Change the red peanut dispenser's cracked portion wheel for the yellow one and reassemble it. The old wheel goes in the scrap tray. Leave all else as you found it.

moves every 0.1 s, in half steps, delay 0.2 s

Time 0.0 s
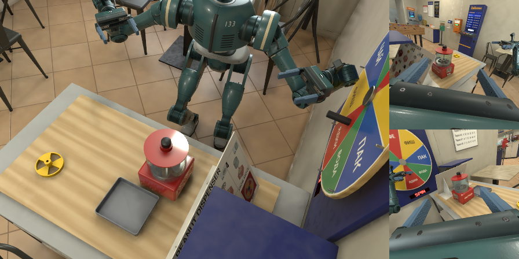C555 R444676474547507412412501453110e418738559 L583673415404507475475508597110e633735464

hold
R499510497507506504500
R498524493520514511500
R499536491537524516500
R498542493553534519500
R495536496547532517500
R494526500530522510500
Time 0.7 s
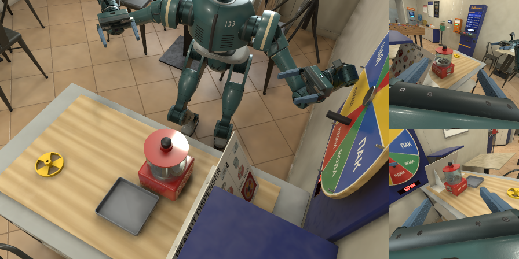C555 R444682472534527410406501465110e414731564 L583673415404507475475508597110e633735464

R496518501520512504500
R498514499516508503500e498420539
R500512500516508503500e513374565
R497514501516510503500e526358569
R497514501514510502500e532378544
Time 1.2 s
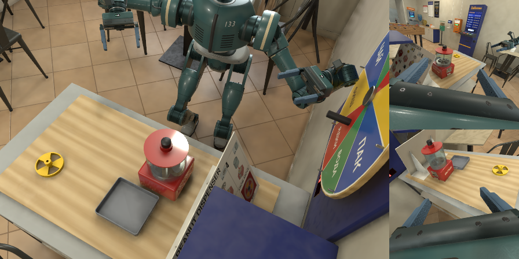C555 R443688472517551416402501481110e409704575 L583673415404507475475508597110e633736464

R497514501514510502500e525416519
R497518501518512502500
R497538501533520502500
R497558501547528503500
R500562500541524503500
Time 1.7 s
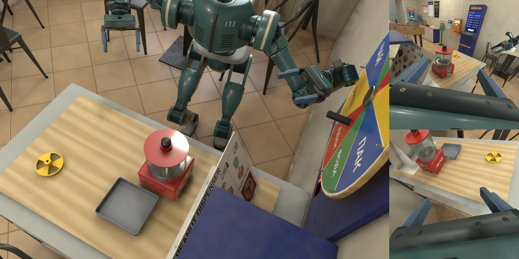C555 R442693472506565424400501492110e416675584 L583673415404507475475508597110e633736464

R501550498525516500500
R500528500
hold
R502500501500500500500
R500500500
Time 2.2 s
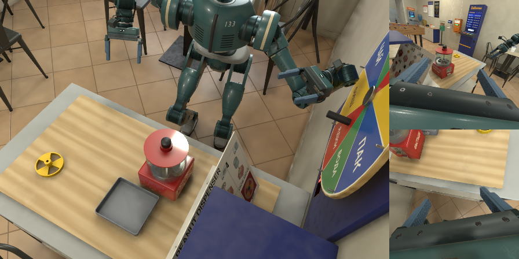C555 R442705472495582443400500508110e424654575 L583673415404507475475508597110e633735464

hold
B503497504
B507491511
B512485520
B517480528
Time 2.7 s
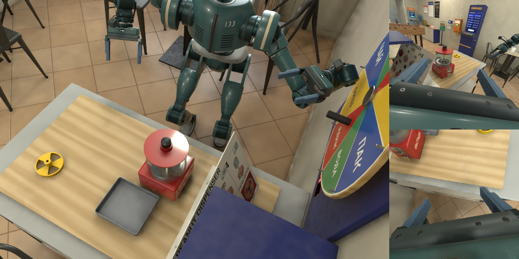C555 R442704471496582443400500507110e423654575 L584673415404506474474508596110e633735464

B522475534
B526470540
B529467544
B530466547
R500500500 B531466548
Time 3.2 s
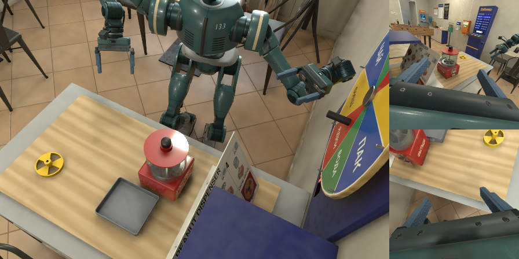C555 R437705453503582443400500495110e408654556 L584673415407507463463508593110e628735468

B531466548
B529467546
B527469543
B524472538
B520476532
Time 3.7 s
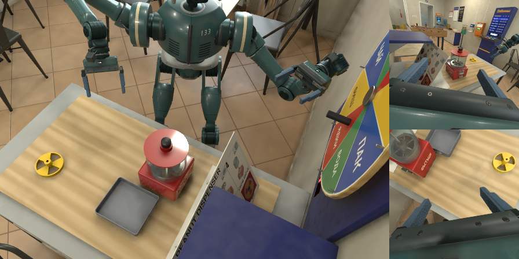C555 R433705426512582444402500478110e387654523 L585673414415507447448508585110e619736474

B516481525
B511487517
B505494509
hold
hold
